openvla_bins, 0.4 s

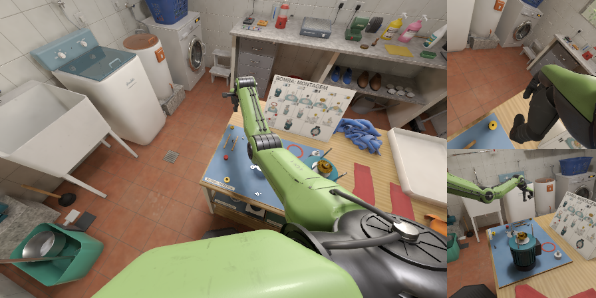R 55 -227 819, 0 54 84, -14 -83 54, 20, tips 17 22 106, 17 71 108, 6 43 74, -10 40 66. Base. Head -8 57. Camera 759, 0 -55 -84

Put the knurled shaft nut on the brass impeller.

128 144 153 128 128 128 54 128 128 128 128 128 128 128 128 128 128 128 128 128 128 128 128 128
